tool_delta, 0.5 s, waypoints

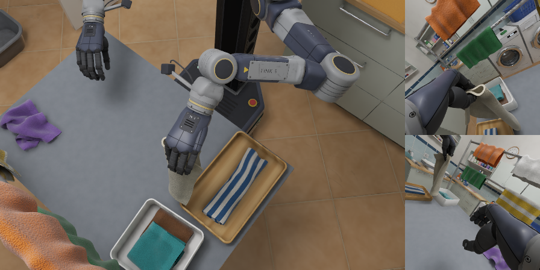R -298 907 574, 8 86 -51, -9 -50 -86, 50, tips 15 14 124, 21 80 125, 4 79 126, -13 80 122, -28 82 109. L -62 781 255, -15 94 -32, 43 35 83, 0, tips 12 -44 123, 22 -55 127, 4 -63 126, -13 -68 121, -28 -75 109. Base. Camera 1099, 0 93 37, 100 0 0

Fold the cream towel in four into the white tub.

R500500499500500500501t500500500i500500500m500500500r500500500l500500500 L468473515502494485500t507469482i497525489m500502499r500500500l500500500 B500500500
